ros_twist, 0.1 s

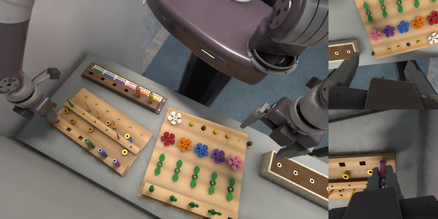R 550 -180 83, -1 0 -100, 32 -95 0, 15. L 209 313 246, 0 1 -100, 0 -100 -1, 94. Base. Camera 499 199 663, -36 -23 -91, -70 71 10

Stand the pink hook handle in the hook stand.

right_twist: {linear: {x: 0.001, y: -0.001, z: 0.049}, angular: {x: 0.00, y: 0.00, z: 0.00}}
right_gripper: {position: 0.000}
left_twist: {linear: {x: 0.000, y: 0.000, z: 0.000}, angular: {x: 0.00, y: 0.00, z: 0.00}}
left_gripper: {position: 0.094}
cmd_vel: {linear: {x: 0.000, y: 0.000}, angular: {z: 0.00}}
